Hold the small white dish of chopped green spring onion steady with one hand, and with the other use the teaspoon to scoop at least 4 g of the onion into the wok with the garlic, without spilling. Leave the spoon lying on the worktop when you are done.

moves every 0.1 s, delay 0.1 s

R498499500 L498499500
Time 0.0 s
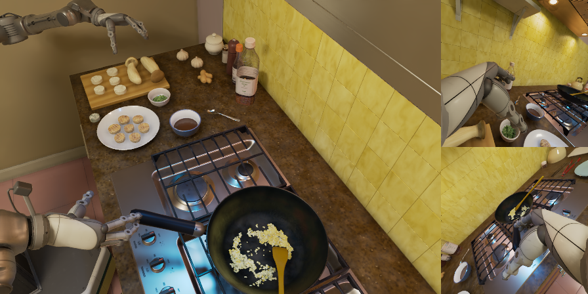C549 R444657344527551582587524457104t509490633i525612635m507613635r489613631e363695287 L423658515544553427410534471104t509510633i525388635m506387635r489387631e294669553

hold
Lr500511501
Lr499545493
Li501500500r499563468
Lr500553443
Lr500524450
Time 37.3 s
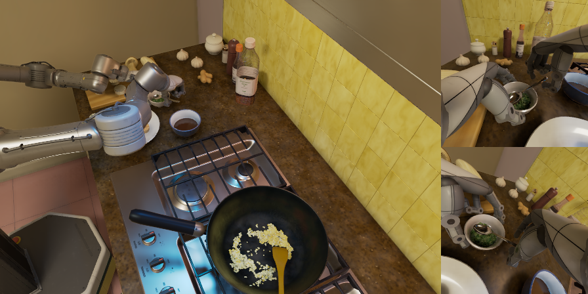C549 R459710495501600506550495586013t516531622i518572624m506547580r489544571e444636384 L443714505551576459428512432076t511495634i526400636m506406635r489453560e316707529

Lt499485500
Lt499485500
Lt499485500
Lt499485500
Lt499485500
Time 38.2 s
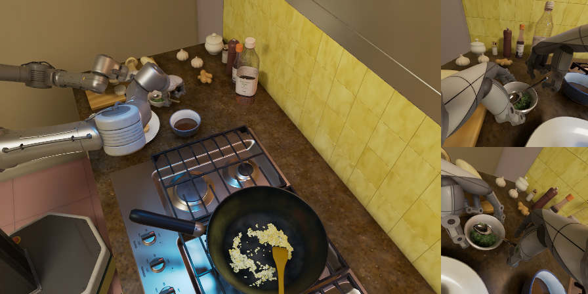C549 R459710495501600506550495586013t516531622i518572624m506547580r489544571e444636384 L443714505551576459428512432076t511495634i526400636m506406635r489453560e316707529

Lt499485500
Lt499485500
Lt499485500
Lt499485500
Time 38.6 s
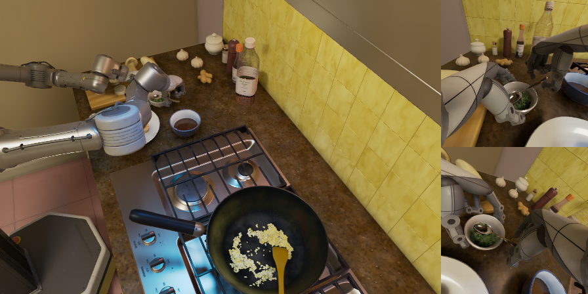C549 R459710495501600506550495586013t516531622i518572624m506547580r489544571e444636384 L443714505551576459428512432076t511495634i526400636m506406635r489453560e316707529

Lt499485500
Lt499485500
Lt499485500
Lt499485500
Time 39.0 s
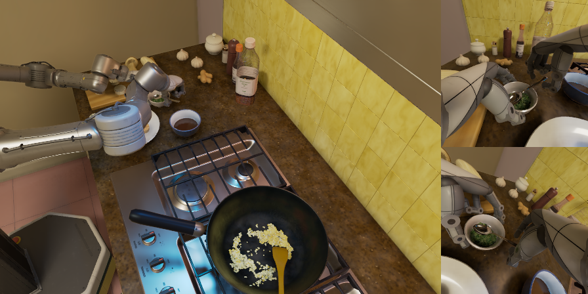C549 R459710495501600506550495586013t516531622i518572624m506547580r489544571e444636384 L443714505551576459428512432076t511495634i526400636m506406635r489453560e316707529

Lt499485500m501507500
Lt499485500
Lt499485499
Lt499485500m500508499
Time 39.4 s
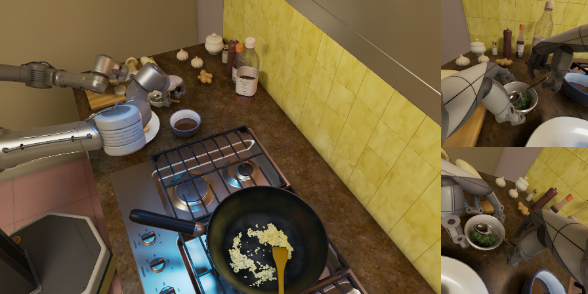C549 R459710495501600506550495586013t516531622i518572624m506547580r489544571e444636384 L443714505551576459428512432076t511495634i526400636m507406636r489453560e316707529

Lt499485500
Lt499486500
Lt499485500
Lt499485499
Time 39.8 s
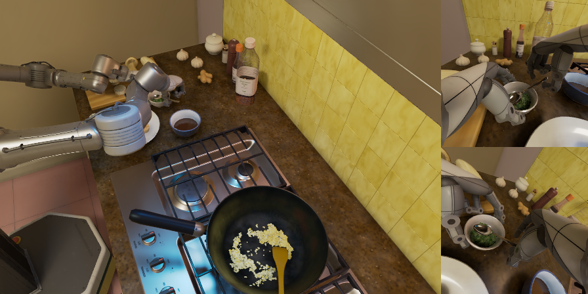C549 R459710495501600506550495586013t516531622i518572624m506547580r489544571e444636384 L443714505551576459428512432076t511495634i526400636m507406636r489453560e316707529

R498500499t500503500i500499500 Lt499485499
R498501499t501505500i500496500 Lt499485500
Rt501505500 Lt499485500
Rt501505500 Lt499485500
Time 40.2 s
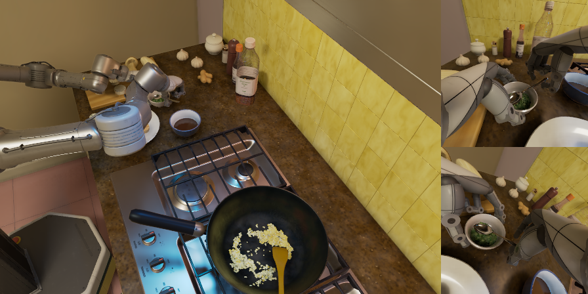C549 R459710495501600506550495586008t517534622i518571624m506547580r489544571e444637384 L443714505551576459428512432076t511495634i526400636m507406636r489453560e316707529

R498499499t501505500i501496500 Lt499485500
Rt501505500 Lt499485500
Rt501505500i501496500 Lt500485500
R499498500t501505500i500496500 Lt500485500
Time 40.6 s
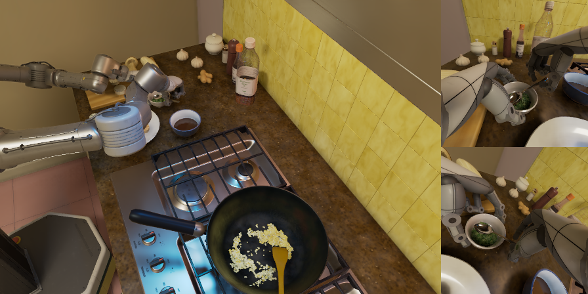C549 R459710495501600506550495586001t518540622i519567624m506547580r489544571e444637384 L443714505551576459428512432076t511495634i526400636m507406636r489453560e316707529

R499496500t501505500i500496500 Lt500485500
R499494500t501504500i500496500 Lt500485500
R499492499i500496500 Lt500485500
R499489499i500495500 Lt500485500
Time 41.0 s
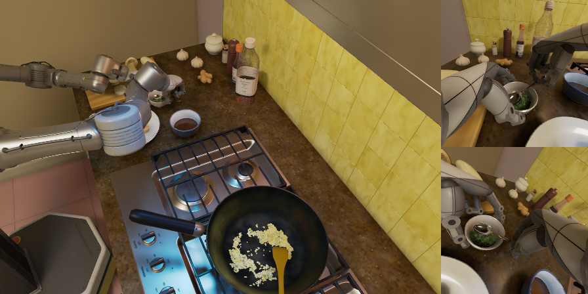C549 R459709495501600506550495586000t519546622i519563624m506547580r489544571e444636384 L443714505551576459428512432076t511495634i526400636m507406636r489453560e316707529

R498486499i500495499 Lt500485500
R498486500t500502500i500498499 Lt500485500
R499487500t501507497i501493496m500500498r500500498 Lt500485500
R499490499t503513494i503488493m500500496r500500497 Lt500485500
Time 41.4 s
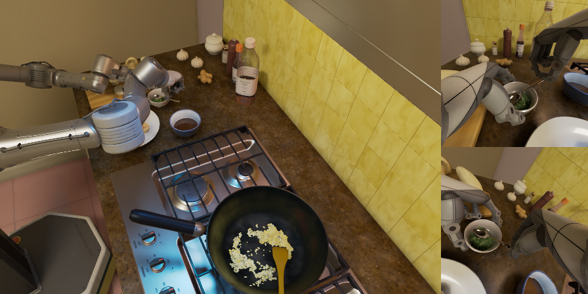C549 R459704495501600506550494586000t519546623i519560624m506547580r489544571e444633383 L443714505551576459428512432076t511495634i526400636m507406636r489453560e316707529

R499494499t501514493i503485492r500500497 Lt500485500i499506500
Rt502512495i502488493m500500497r500500497 Lt500485500
R499498500t501505498i500494497m500500497r500500497 Lt500485500
Rt500500499i500499499m500500497r500500497 Lt500485500
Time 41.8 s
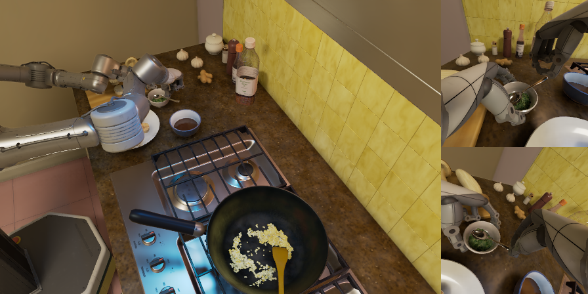C549 R459702495501600506550495586000t519548622i520558623m507547575r489544567e444631383 L443714505551576459428512432076t511495634i526400635m507406635r489453560e316707529

Rt500500499i500500499m500500497r500500497 Lt500485500
Rt500500499m500501497r500501498 Lt500485500
Rm500500499 Lt500485500
Rt500501500m500500501r500501500 Lt500485500
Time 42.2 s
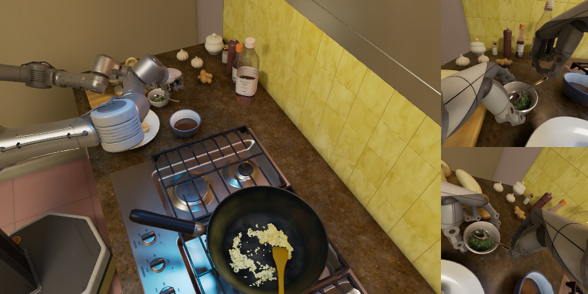C549 R459702495501600506550495586000t519546621i520560623m507548572r489544564e444631383 L443714505551576459428512432076t511495634i526400635m507406635r489453560e316707529

Lt501485500
Rr500500501 Lt501485500
Lt501485500
Rm500500501 Lt501485500
Ri500498499 Lt501485500
Lt501485500
Rt500502499 Lt501485500m499507499
Lt501485500
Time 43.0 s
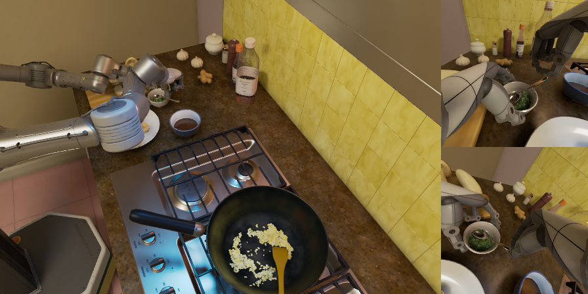C549 R459702495501600506550495586000t519546622i519560623m507547573r489545565e444631383 L443714505551576459428512432076t511495634i526400635m507406635r489453560e316707529

Rt500502500 Lt501485500
Lt501485500
Lt501485500
Lt501485500
Lt501485500
Ri500497499 Lt501485500
Lt501485500
Ri501497499 Lt501485500
Lt500485500
Lt500485500
Lt500485500
Lt500485500
Lt500485500
Lt500485500
Lt500485500
Lt500485500
Lt500485500
Lt500485500
Lt500485500
Lt500485500
Lt500485500
Lt500485500
Lt500485500
Lt500485500m501507499
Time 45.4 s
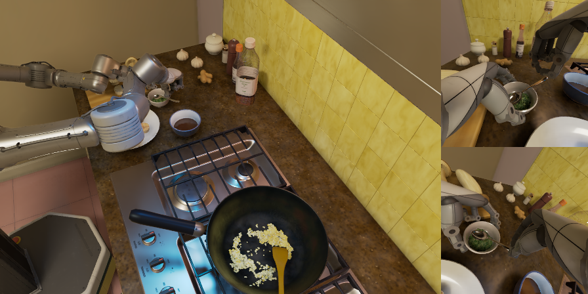C549 R459702495501600506550495586000t519547622i520560623m507547574r489545565e444631383 L443714505551576459428512432076t511495634i526400635m506406635r489453560e316707529

Lt500485500
Lt500485500
Lt500485500
Lt500485500
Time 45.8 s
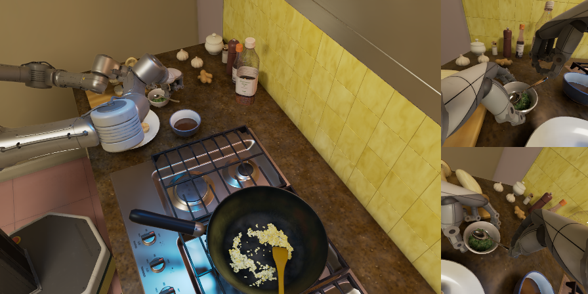C549 R459702495501600506550495586000t519547622i520560623m507547574r489545565e444631383 L443714505551576459428512432076t511495634i526400635m507406635r489453560e316707529

Lt500485500
Lt500485500
Lt500485500
Lt500485500
Lt500485500
Lt500485500
Lt500485500
Lt500485500
Lt500485500
Lt500485500
Lt500485500
Lt500485500m499507499
Lt500485500
Lt500485500
Lt500485500
Lt500485500
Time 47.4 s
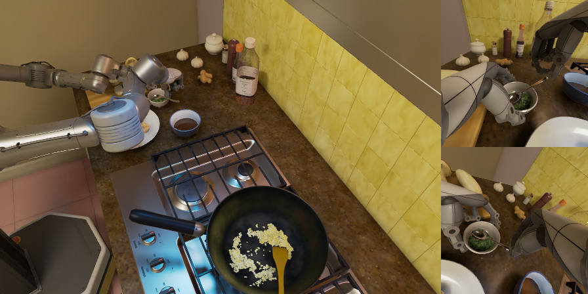C549 R459702495501600506550495586000t519547622i520560623m507547574r489545565e444631383 L443714505551576459428512432076t511495634i526400635m506406635r489453560e316707529

Lt500485500
Lt500485500
Lt500485500
Lt500485500
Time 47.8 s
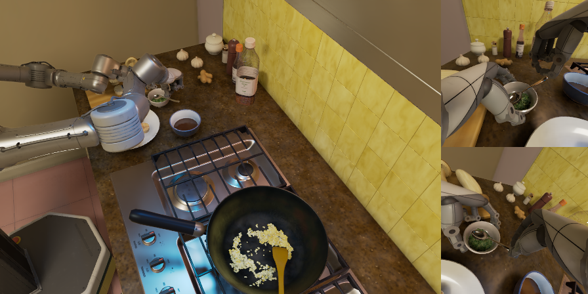C549 R459702495501600506550495586000t519547622i520560623m507547574r489545565e444631383 L443714505551576459428512432076t511495634i526400635m506406635r489453560e316707529

Lt500485500
Lt500485500
Lt500485500
Lt500485500
Lt500485500
Lt499485500m501507499
Lt499485500
Lt499485500
Lt499485500
